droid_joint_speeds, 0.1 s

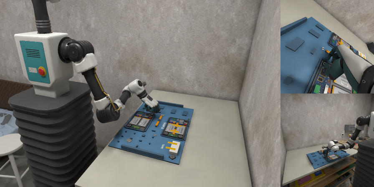R joints -6 23 103 -15 -95 94, 340 -451 31, 8 0 -100, -1 -100 0, 5, tips 18 33 107, 18 61 108, 7 43 69, -10 41 61, -21 39 54. Torso joints 458. Base. Camera -761 -780 682, 86 32 -40, 36 -93 0

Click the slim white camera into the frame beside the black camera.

[0.47, 0.10, -0.53, 0.14, -0.21, -0.45, 0.95, 0.000, 0.000, 0.000, 0.000, 0.000, 0.000, 0.000, 0.000, 0.000, 0.001, -0.002, 0.010, 0.000, 0.000, 0.000, 0.000, 0.000, 0.000, 0.00]
